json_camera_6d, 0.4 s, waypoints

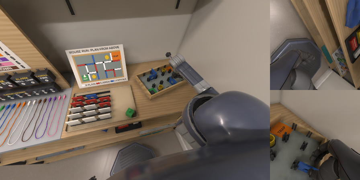R 315 -105 718, -8 48 87, 92 -30 25, 17, tips 15 31 125, 24 63 126, 7 62 125, -10 40 66, -22 39 59. L -256 571 545, 87 -29 40, 31 -31 -90, 96, tips 15 12 123, 21 -106 124, 4 -106 125, -13 -107 122, -28 -104 102. Base. Head -25 52. Camera 1466, 0 -61 -79
{"right": {"position": [0.315, -0.105, 0.718], "rotation": [-0.388, -0.821, 0.419, 0.918, -0.304, 0.253], "gripper": 0.017, "thumb": [0.015, 0.031, 0.125], "index": [0.024, 0.063, 0.126], "middle": [0.007, 0.062, 0.125], "ring": [-0.010, 0.040, 0.066], "little": [-0.022, 0.039, 0.059]}, "left": {"position": [-0.256, 0.571, 0.545], "rotation": [-0.387, -0.904, 0.183, 0.308, -0.314, -0.898], "gripper": 0.096, "thumb": [0.015, 0.012, 0.123], "index": [0.021, -0.106, 0.124], "middle": [0.004, -0.106, 0.125], "ring": [-0.013, -0.107, 0.122], "little": [-0.028, -0.104, 0.102]}, "base": [0.000, 0.000, 0.000], "head": [-0.435, 0.913]}

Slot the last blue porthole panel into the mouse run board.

{"right": {"position": [0.178, -0.083, 0.694], "rotation": [-0.627, -0.726, 0.281, 0.758, -0.487, 0.433], "gripper": 0.017, "thumb": [0.015, 0.031, 0.125], "index": [0.024, 0.062, 0.126], "middle": [0.007, 0.062, 0.125], "ring": [-0.010, 0.040, 0.066], "little": [-0.021, 0.039, 0.059]}, "left": {"position": [-0.256, 0.571, 0.545], "rotation": [-0.388, -0.903, 0.183, 0.307, -0.314, -0.899], "gripper": 0.096, "thumb": [0.015, 0.012, 0.123], "index": [0.021, -0.106, 0.124], "middle": [0.004, -0.106, 0.125], "ring": [-0.013, -0.107, 0.122], "little": [-0.028, -0.104, 0.102]}, "base": [0.000, 0.000, 0.000], "head": [-0.434, 0.913]}
